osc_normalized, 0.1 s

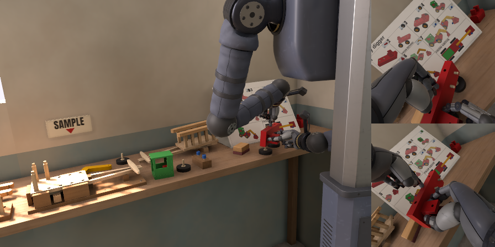R 401 25 70, 62 75 -25, 77 -64 -2, 24, tips 16 27 124, 24 65 125, 5 65 125, -10 43 56, -22 42 51. L 464 14 114, 20 -1 -98, -98 -2 -20, 0, tips 21 -44 80, 18 -46 124, 6 -43 75, -10 -41 66, -22 -39 60. Base. Camera -732 455 443, 97 -6 -24, -8 -99 -7

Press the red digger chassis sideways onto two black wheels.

[-0.001, -0.001, -0.019, 0.000, 0.000, 0.000, 0.83, 0.000, 0.000, 0.000, 0.000, 0.000, 0.000, 0.000, 0.000, 0.000, 0.000, 0.000, 0.000, 0.000, 0.000, 0.000, -0.001, 0.009, -0.012, 0.000, 0.000, 0.000, 1.00, 0.000, 0.000, 0.000, 0.000, 0.000, 0.000, 0.000, 0.000, 0.000, 0.000, 0.000, 0.000, 0.000, 0.000, 0.000, 0.000, 0.000, 0.000]
